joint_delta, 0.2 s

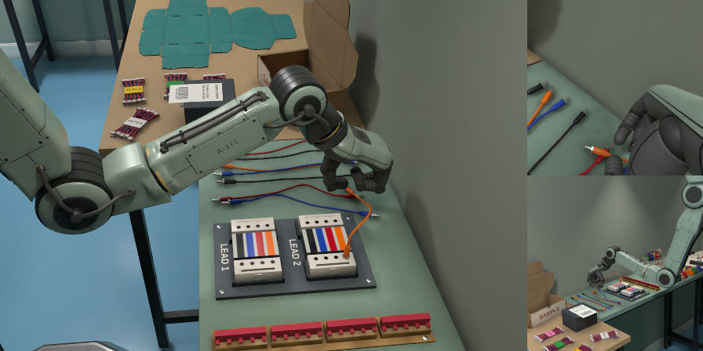R joints -13 13 99 -1 -75 8, 646 152 32, -1 7 -100, 99 11 0, 6, tips 22 38 129, 24 75 131, 8 52 89, -14 48 79. Torso joints 618. Base. Camera 416 -525 633, 8 77 -64, 100 -9 1

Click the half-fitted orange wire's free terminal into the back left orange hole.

R491501484497515505499t500500500i500500500m500500500r500500500 B500500500
